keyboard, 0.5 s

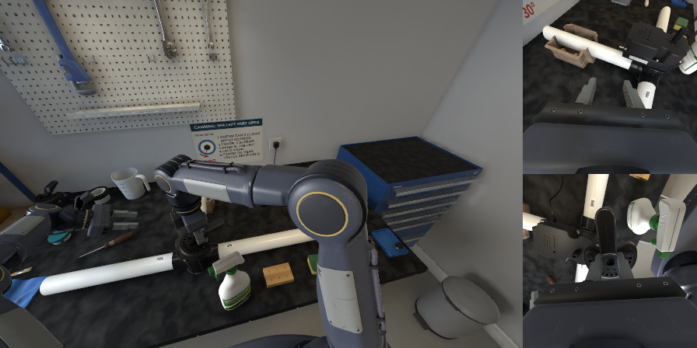R -183 463 315, 0 100 -1, 56 0 -83, 26. L -483 555 443, 70 57 44, 53 1 -85, 50. Base. Camera 745, 0 60 80, 100 0 0

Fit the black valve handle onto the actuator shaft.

R> a58 f14 w69 k6 e1 j1 x26
